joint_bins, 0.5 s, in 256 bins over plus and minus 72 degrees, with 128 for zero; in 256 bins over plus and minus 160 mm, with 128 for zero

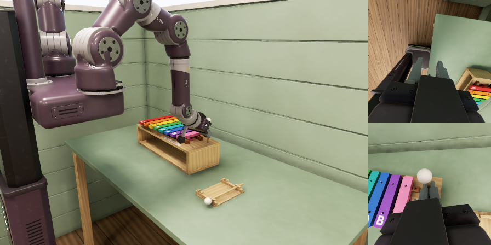R joints -5 43 59 76 -7 -49 1, 530 -128 906, 76 16 -63, 20 -98 0, 7. L joints 72 13 36 119 0 11 14, 142 445 1015, 0 0 -100, 100 -6 0, 37. Torso joints 843. Base. Camera -252 -908 1298, 61 73 -30, 77 -64 0

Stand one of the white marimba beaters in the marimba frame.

128 131 128 125 128 128 128 0 128 128 128 128 128 128 128 101 128 128 128 128
